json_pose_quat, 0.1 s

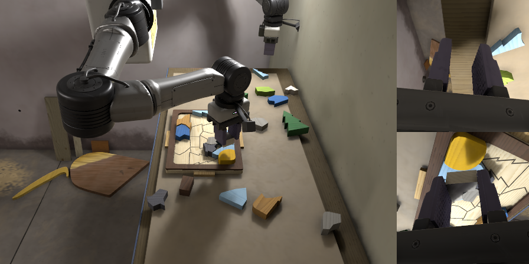R 303 -461 103, 0 -1 -100, -85 -52 0, 33. L 523 85 94, 0 0 -100, -23 -97 0, 27. Base. Camera 207 -1161 653, 2 79 -61, 100 -3 0
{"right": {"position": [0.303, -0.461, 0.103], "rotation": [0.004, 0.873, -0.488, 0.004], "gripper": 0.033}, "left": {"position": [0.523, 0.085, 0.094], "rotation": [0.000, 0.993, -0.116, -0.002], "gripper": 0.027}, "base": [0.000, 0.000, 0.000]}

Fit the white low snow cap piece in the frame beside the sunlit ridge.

{"right": {"position": [0.288, -0.432, 0.096], "rotation": [0.000, 0.915, -0.403, 0.002], "gripper": 0.027}}
